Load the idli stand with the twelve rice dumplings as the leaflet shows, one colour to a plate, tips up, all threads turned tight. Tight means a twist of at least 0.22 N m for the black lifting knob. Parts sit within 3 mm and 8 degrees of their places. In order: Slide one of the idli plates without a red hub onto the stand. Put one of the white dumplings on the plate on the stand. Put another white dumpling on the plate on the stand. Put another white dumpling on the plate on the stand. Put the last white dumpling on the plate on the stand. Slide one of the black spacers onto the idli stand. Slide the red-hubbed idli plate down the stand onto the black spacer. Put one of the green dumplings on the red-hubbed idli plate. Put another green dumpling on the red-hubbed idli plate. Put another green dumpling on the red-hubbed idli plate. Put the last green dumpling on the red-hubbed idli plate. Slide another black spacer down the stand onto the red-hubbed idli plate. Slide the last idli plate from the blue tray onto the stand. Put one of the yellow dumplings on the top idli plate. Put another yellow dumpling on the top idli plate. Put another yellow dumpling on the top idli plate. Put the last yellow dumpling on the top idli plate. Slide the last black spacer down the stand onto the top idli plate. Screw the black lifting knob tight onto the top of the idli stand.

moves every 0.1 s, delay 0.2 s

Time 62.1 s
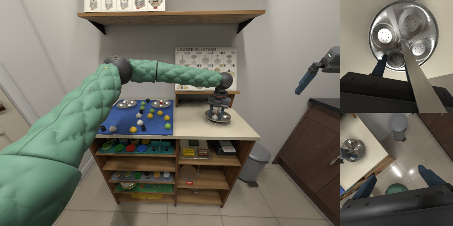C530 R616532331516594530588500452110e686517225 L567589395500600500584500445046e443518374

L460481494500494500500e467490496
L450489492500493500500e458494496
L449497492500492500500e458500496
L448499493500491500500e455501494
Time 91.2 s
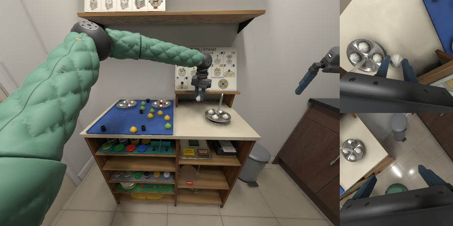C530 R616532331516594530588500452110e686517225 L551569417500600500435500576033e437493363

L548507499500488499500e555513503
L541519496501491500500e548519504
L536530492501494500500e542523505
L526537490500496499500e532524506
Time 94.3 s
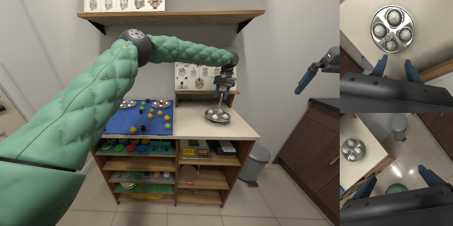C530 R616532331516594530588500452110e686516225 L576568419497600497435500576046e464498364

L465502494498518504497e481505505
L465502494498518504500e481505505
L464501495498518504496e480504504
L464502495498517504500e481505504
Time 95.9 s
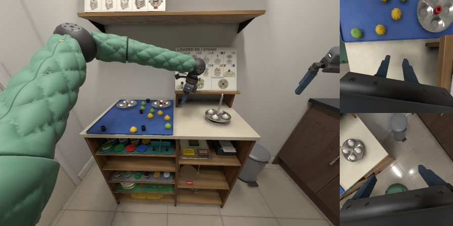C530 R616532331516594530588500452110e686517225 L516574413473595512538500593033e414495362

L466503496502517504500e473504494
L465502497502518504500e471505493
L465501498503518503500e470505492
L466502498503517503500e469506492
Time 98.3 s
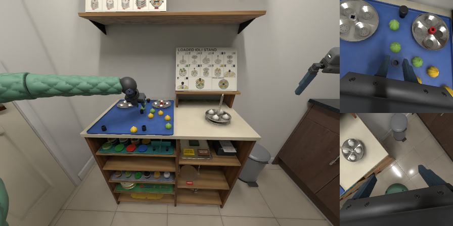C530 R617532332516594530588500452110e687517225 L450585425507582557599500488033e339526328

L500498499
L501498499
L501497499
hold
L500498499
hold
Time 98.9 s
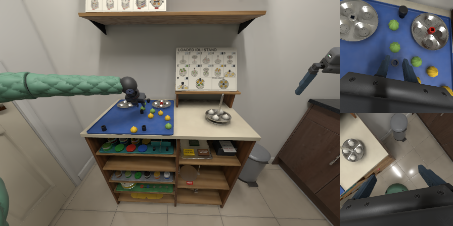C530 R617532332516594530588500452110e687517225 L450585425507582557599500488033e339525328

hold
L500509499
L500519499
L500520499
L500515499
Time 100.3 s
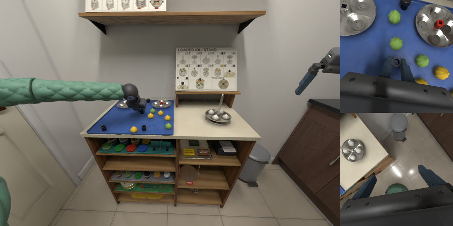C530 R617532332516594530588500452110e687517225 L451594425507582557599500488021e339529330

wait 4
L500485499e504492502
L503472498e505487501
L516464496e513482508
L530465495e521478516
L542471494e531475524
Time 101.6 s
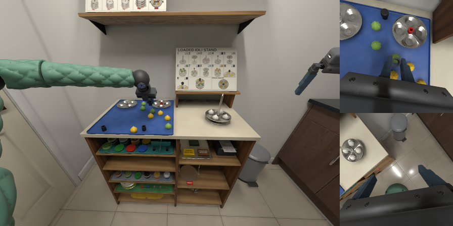C530 R617532332516594530588500452110e687517225 L474575421507582557599500488021e355513339

L549484491e543482524
L550484491e545482523
L549485492e545483520
L550484492e547484519
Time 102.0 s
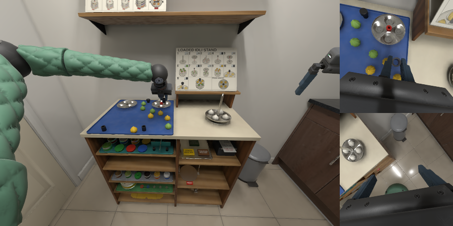C530 R617532332516594530588500452110e687517225 L495569417507582557599500487021e372504348

L549484491e548486518
L549483491e548486516
L550484491e550487514
L549485492e549489513
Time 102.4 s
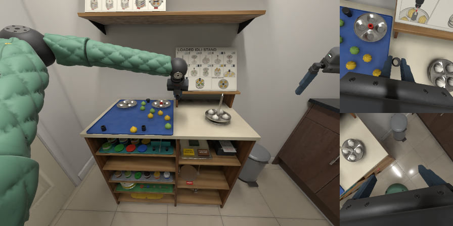C530 R617532332516594530588500452110e687517225 L518562414507582557599500487021e392496355

L549484492e549490511
L549484492e551491510
L549484492e551494508
L549483491501501499500e550495506
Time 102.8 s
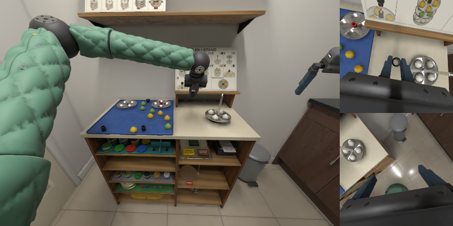C530 R617532331516594530588500452110e686517225 L540556411507582557599500487021e412490358

L550484491e552496505
L547484492e551496503
L545486492e549498502
L538490493e543502502
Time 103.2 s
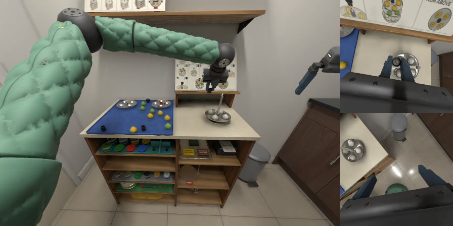C530 R616532331516594530588500452110e686517225 L561550407508582557599500487021e432486359

L528496495e533504502
L513502498
L503505499
L498503499
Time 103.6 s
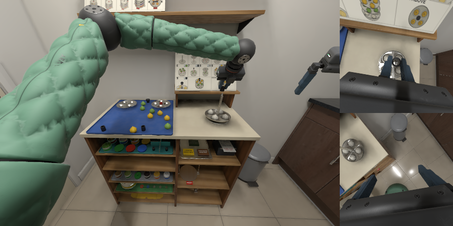C530 R616532332516594530588500452110e686517225 L574549405508582557599500486021e444486359

hold
hold
hold
L500503500
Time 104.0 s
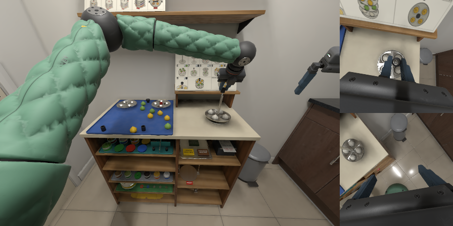C530 R616532331516594530588500452110e686517225 L574549405508582557599500486021e445486359

L501508500
L500512500
L499513499
L499516499
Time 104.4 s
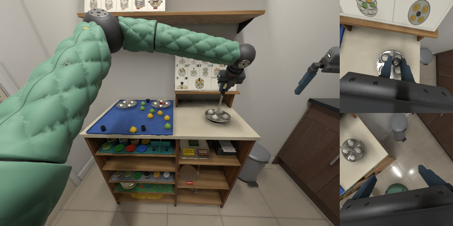C530 R616532332516594530588500452110e686517225 L575553406508582557599500486021e445488360

L499520499e508511506
L499528499e509514507
L499534499e510519510
L499537499e510521511
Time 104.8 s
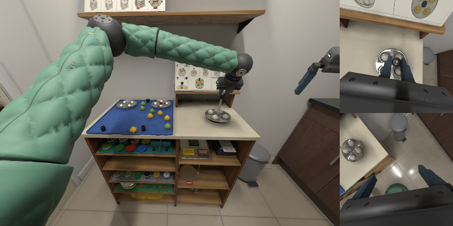C530 R616532332516594530588500452110e686517225 L575563406508582557599500486021e446491362

L498537499e510520510
L498532499
L499525499
L499516499
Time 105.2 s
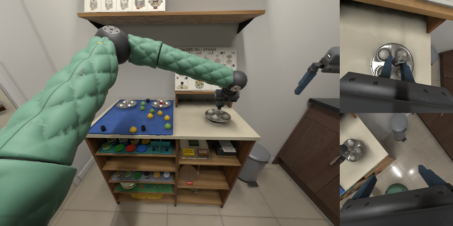C530 R616532331516594530588500452110e686517225 L575579405508582557599500486021e448498366

L498510499
hold
hold
hold
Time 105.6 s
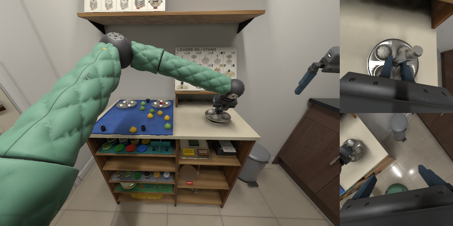C530 R616532331516594530588500452110e686517225 L575584405508582557599500486021e449501367

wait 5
L499498500500500500510
hold
hold
hold
L498492497
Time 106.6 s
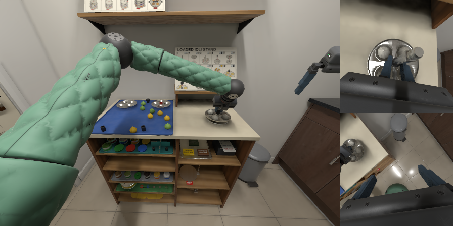C530 R616532331516594530588500452110e686517225 L575584406508582557599500486032e449501367

L498480493
L497465489e500486493
L497455486e498481490
L496448485e497479489
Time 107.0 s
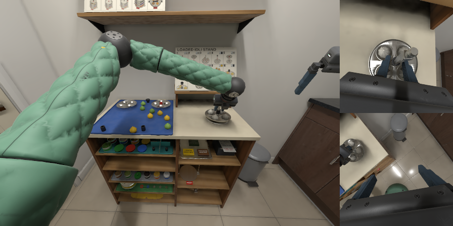C530 R616532331516594530588500452110e686517225 L574579404508582557599500486031e447497365

L494448486e496480489
L487453490500499500504e490483490
L476458494500498500500e481486492
L464470502499497500500e472492495
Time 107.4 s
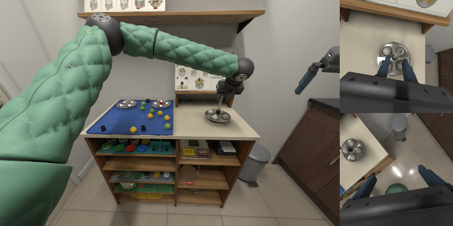C530 R616532331516594530588500452110e686517225 L572557398508582557599500486031e442486359

L454487509499497500500e466500499
L450501515500496500500e463507501
L451510517500496500500e465512503
L452514518500496500500e467514503
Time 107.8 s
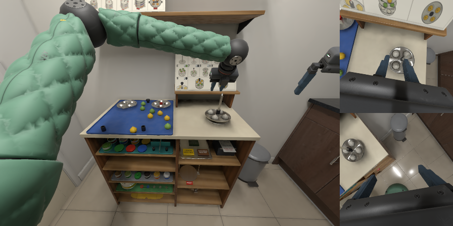C530 R616532332516594530588500452110e686517225 L553549401505582557600499492035e426484357

L452515518500496500500e467515503
L452515518500496501500e467515502
L453514518500496501500e468515501
L453514518500496500500e468516499
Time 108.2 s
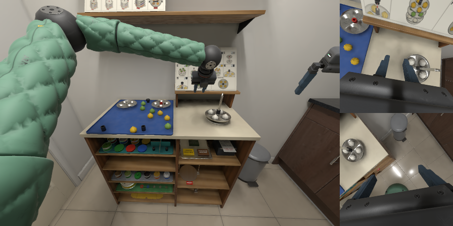C530 R616532332516594530588500452110e686517225 L536555409502582557600500497035e409489357

L451515519500496500500e467517498
L451514519500496500500e468517497
L453514519500496500500e470517497
L455515521500496500500e474518498
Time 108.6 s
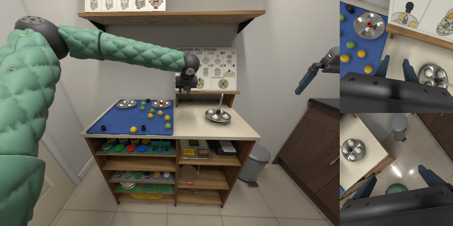C530 R617532332516594530588500452110e687517225 L515562417499582557600500502035e393495355

L457516526500496500500e478518499
L462515531500496500500e484519502
L466516537500496500500e491518505
L473515540500496500500e500516508
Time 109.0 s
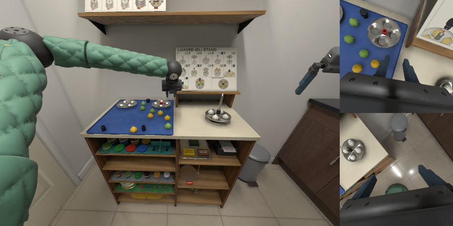C530 R617532332516594530588500452110e687517225 L497569428495582557600500508035e381502353

L479515543501496500500e507515511
L482516545501496500500e511516513
L485514542500497500500e514515514
L489516531500498500500
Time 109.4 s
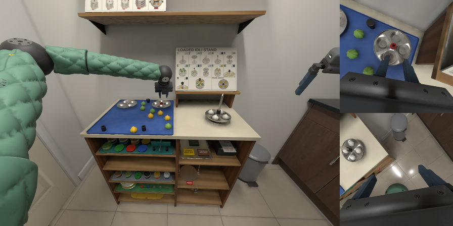C530 R617532331516594530588500452110e687517224 L486576446492582557599500514035e381508356

L494517516
L497514505
L499504500501500500500
L499500499
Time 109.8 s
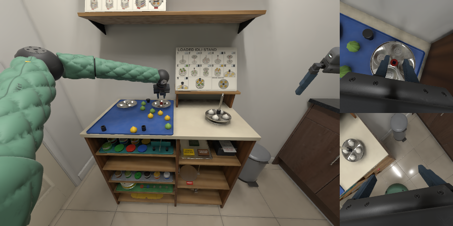C530 R617532331516594530588500452110e687517224 L482584458490582556599500517035e383512358

hold
hold
hold
L499505499500503500500
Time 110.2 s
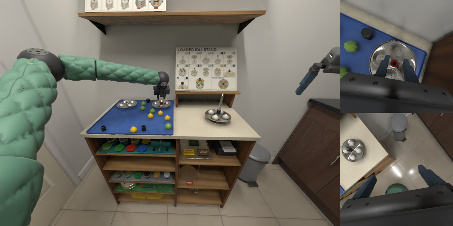C530 R617532331516594530588500452110e687517224 L482585458490582556599500517035e383513359

L499510499500506500500
L499514499500508500500
L499514499500508500500
L499512499500507500500
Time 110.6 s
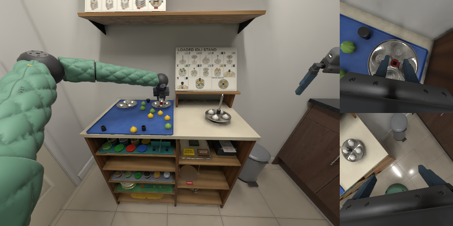C530 R617532331516594530588500452110e687517224 L482589458494582557600500509035e381515359

L499508499501505499500e500506502
L499504499501503499500
hold
hold
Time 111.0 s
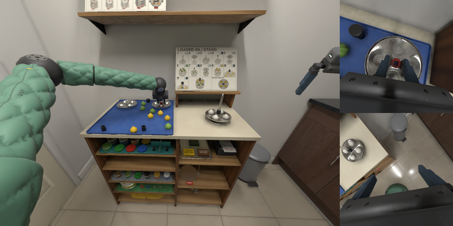C530 R617532331516594530588500452110e687517224 L482593458499582558600500502035e380517358

L499499499500500500464
hold
hold
hold
hold
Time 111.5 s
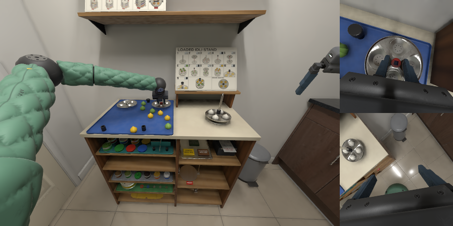C530 R617532331516594530588500452110e687517224 L482594458499582558600500501024e380517358

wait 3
L499485499
L499471496
L497464483
L496465468e490485488
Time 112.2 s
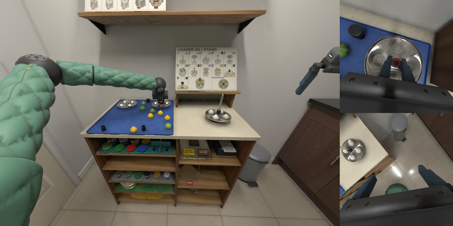C530 R617532331516594530588500452110e687517224 L482590458499582558600500501024e379515357

L495472456e486486486
L494480450499499500500e484490486
L495485449e485493487
L497486449e487493487
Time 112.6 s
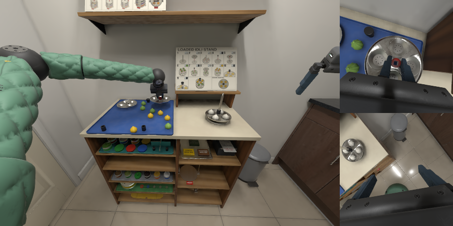C530 R617532331516594530588500452110e687517224 L481577443499581558600500502024e371509350

L502485448500499500500e492492490
L509483450e499488493
L519481454499499500500
L528481460
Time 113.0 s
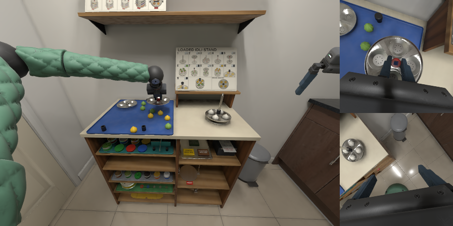C530 R617532332516594530588500452110e687517224 L481571421499581558600500503024e365505344

L538481470
L545481478500499500500e543478515
L548483487e549478516
L550483493e552481517
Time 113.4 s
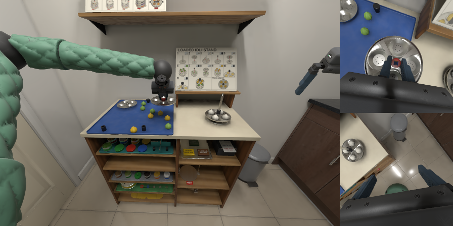C530 R617532332516594530588500452110e687517225 L497562405497582557600500504024e377496347

L551484498e553486517
L549485500500499500500e553489516
L549485501e554491514
L551485501e554492513
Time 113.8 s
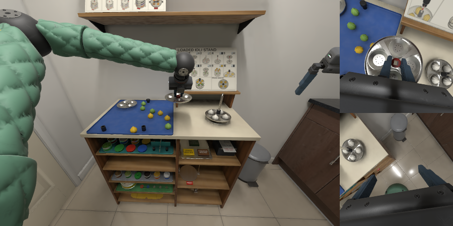C530 R617532332516594530588500452110e687517225 L517556404497582557600500505024e398488353

L550485501e553494511
L549485501e553496509
L549485501501499499500e553497507
L550485501e555498505
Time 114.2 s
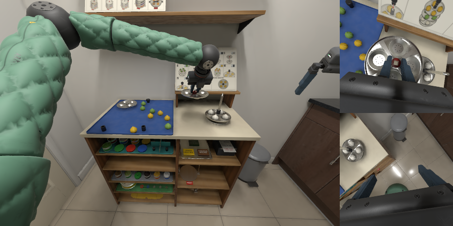C530 R616532332516594530588500452110e686517225 L542550405496582557600501506024e420484356

L551485502e556500504
L548487502e553503503
L543492501e549505503
L534499500e541508503
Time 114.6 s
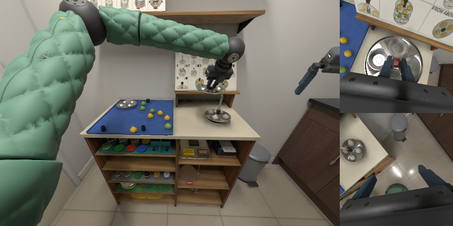C530 R616532332516594530588500452110e686517225 L561545405496582557600500507024e441482356

L518506500
L505509500
L499508500
L498506499500499500500
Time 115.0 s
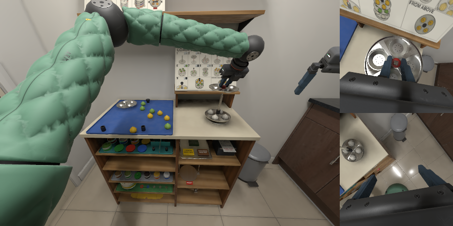C530 R616532332516594530588500452110e685516225 L574547406496582557600500507024e451484357

L499503498
hold
L499499499
hold
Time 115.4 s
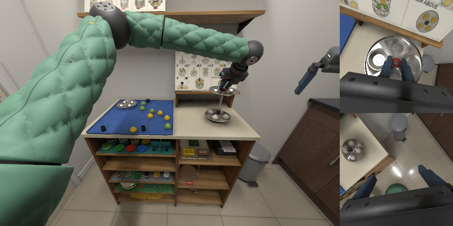C530 R616532331516594530588500452110e686517225 L574549406495582557600500508024e452484357

hold
hold
L498498499
hold
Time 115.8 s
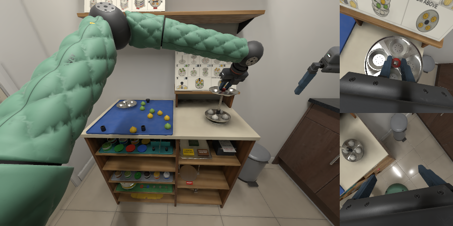C530 R616532331516594530588500452110e686517225 L574549406495582557600500508024e452485358

L498498499
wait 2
L499502499
L499506500
L499509500
L499509499
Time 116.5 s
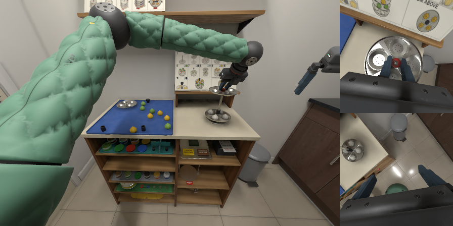C530 R616532332516594530588500452110e686517225 L574551406495582557600500508024e452485358

L499508499e507507503
L499506499e507506503
L499503499e507506503
hold
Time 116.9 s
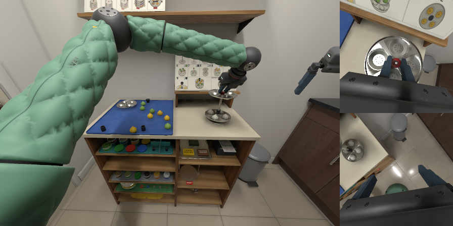C530 R616532331516594530588500452110e686516225 L574555406495582557600500508024e452486359

hold
hold
L498509499
L499522499
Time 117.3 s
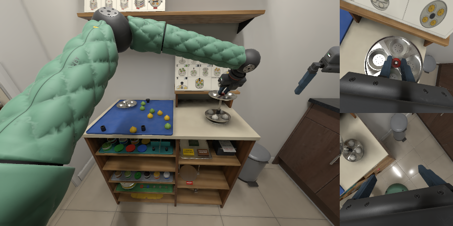C530 R616532332516594530588500452110e686516225 L574556406496582557600500508024e452487359

L498532500e510517509
L498535499e510518509
L499530498e510518509
L499524499e509516508
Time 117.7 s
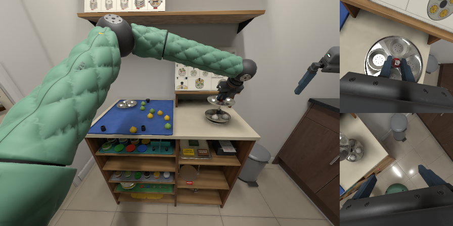C530 R616532332516594530588500452110e686516225 L574570406496582557600500508024e454492362

L499516499e508513506
L498510498e507510504
hold
L498500499
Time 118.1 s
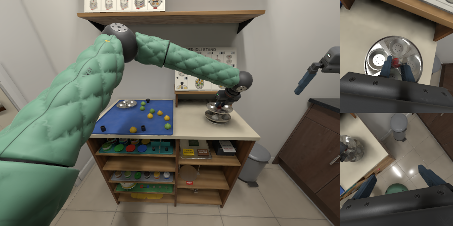C530 R616532331516594530588500452110e686516225 L574578406496582557600500508024e455495364

hold
hold
L499499499500500500510
hold
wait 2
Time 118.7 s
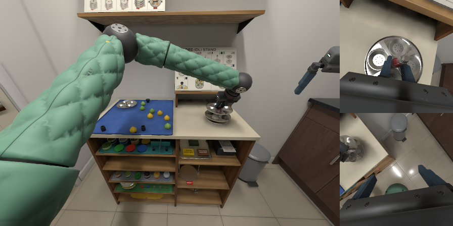C530 R616532332516594530588500452110e686516225 L574578406496582557600500508032e455496364

L498491502
L498478507
L497465512
L496455516e499491495
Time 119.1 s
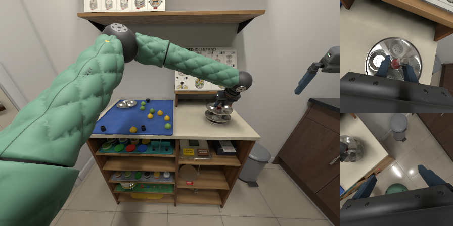C530 R616532331516594530588500452110e686517225 L574572408496582557600500507034e454495363

L489452518499500500500e494489495
L479457519497499500500e486494498
L467467518495499499500e476499501
L455484514493498499500e466505504
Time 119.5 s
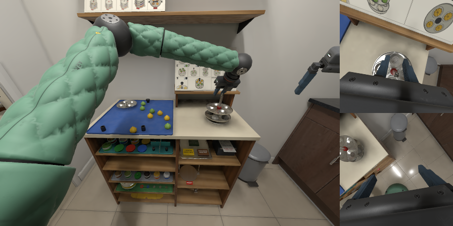C530 R616532331516594530588500452110e686517225 L569556415495583556600500508034e448489361

L449500509492498499513e462511507
L447511506491498499500e459515507
L449515503492498499500e462517506
L449517502492497499500e461519505
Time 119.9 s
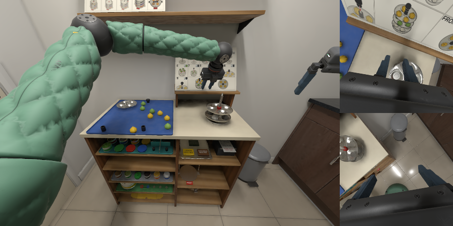C530 R616532332516594530588500452110e686517225 L549554420495589545599500510040e430491362

L448517502491497499500e461519503
L448517502491498499500e461519502
L449516502492498499500e463520501
L449516503492498499500e465521500
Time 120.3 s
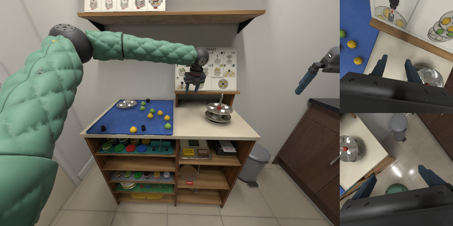C530 R616532331516594530588500452110e686517225 L527562421496594534599500514047e410498362

L448517503491498499500e464522498
L449516502491498499500e465520496
L449516502492498499500e466520495
L449516502492498498500e467521494
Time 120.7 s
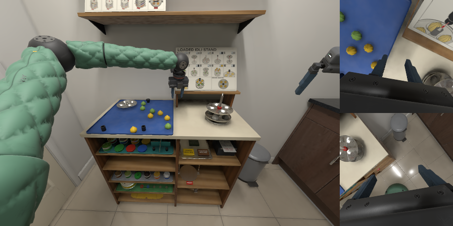C530 R617532331516594530588500452110e687517224 L505570423496598521599500517047e391505359

L449517502491497498500e468522493
L450516503492497499500e471520492
L450517503492498499500e472520491
L452516502492498498500e475520492
